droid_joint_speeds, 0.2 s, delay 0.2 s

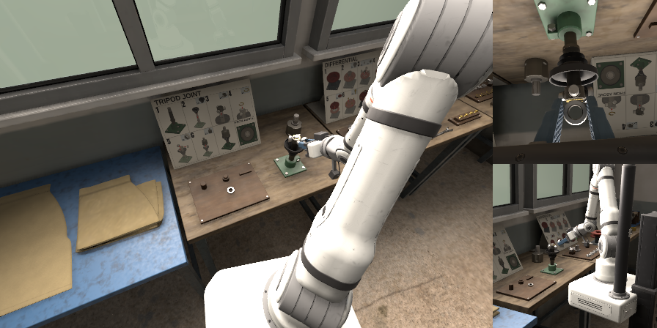R joints 38 23 135 -69 -42 27, 521 -185 1012, 78 18 -60, -22 98 1, 28. Torso joints 548. Camera -1 135 1575, 63 -12 -76, -19 -98 0

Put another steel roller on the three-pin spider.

[-0.01, 0.22, -0.02, 0.20, -0.07, -0.26, 0.99, 0.000]
